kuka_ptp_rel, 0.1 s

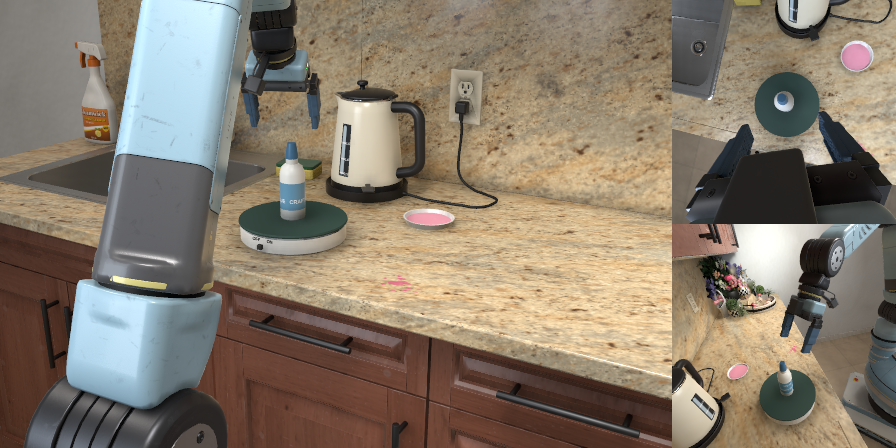R joints -48 19 25 93 -14 43 11, 435 669 1146, 18 42 -89, 92 -39 0, 94. Camera 193 -613 1425, 24 91 -34, 97 -25 0

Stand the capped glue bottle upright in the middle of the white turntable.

PTP_REL {A1 0.22, A2 -0.50, A3 0.14, A4 -0.08, A5 0.35, A6 0.53, A7 -0.28}
